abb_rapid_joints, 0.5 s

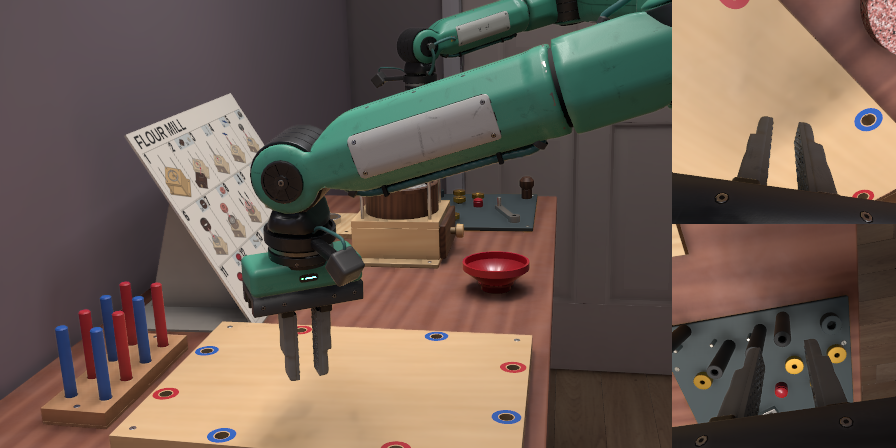R joints 93 60 -104 100 -90 79 -140, 582 -374 926, 0 0 -100, -1 -100 0, 34. L joints 93 75 -110 81 -81 70 -55, 561 602 886, 5 -9 -99, 85 53 -1, 19. Torso joints 639. Base. Camera 317 1379 1253, 24 -93 -26, -97 -24 -6
T_ROB_R: MoveAbsJ [93.3,60.4,-103.8,99.7,-90.2,78.9,-140.2], vmax, fine, tool0;
T_ROB_R: g_MoveTo 33.8;
T_ROB_L: MoveAbsJ [93.0,75.1,-109.6,80.7,-81.1,70.3,-54.9], vmax, fine, tool0;
T_ROB_L: g_MoveTo 19.1;
Set_torso [639.4];
Set_base [0.0,0.0,0.0];

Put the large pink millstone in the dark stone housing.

T_ROB_L: MoveAbsJ [90.1,73.3,-111.2,60.1,-73.1,67.8,-55.3], vmax, fine, tool0;
Set_base [0.1,0.0,0.0];
